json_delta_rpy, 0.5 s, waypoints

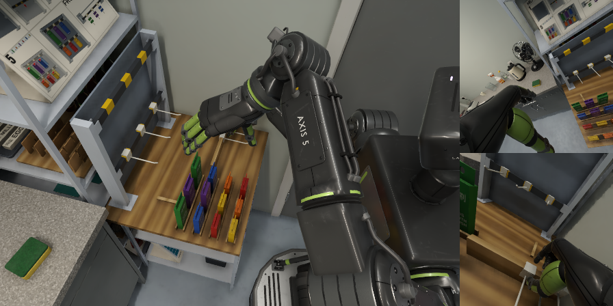R 420 -520 69, 23 13 -97, 95 -23 19, 18, tips 15 24 124, 15 70 125, 7 43 74, -10 40 66, -22 39 60. L 422 -67 583, 0 0 -100, -100 0 0, 96, tips 15 12 123, 21 -106 124, 4 -106 125, -13 -107 122, -28 -104 102. Base. Camera 418 304 1044, -2 -59 -80, -100 -2 4

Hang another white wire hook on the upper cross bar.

{"right": {"position": {"x": 0.4, "y": -0.3, "z": -6.0}, "rotation": {"roll": -0.1, "pitch": -0.1, "yaw": 0.5}, "grip": 0.08, "thumb": {"thumb_x": 0.1, "thumb_y": 6.6, "thumb_z": 0.0}, "index": {"index_x": 0.4, "index_y": -9.3, "index_z": 0.1}, "middle": {"middle_x": 0.0, "middle_y": -0.5, "middle_z": -0.4}, "ring": {"ring_x": 0.0, "ring_y": 0.0, "ring_z": 0.2}, "little": {"little_x": 0.6, "little_y": 0.0, "little_z": -0.8}}, "left": {"position": {"x": 0.0, "y": -0.2, "z": 0.0}}, "base": {"forward": -0.1, "left": -0.1, "turn_left": 0.0}}
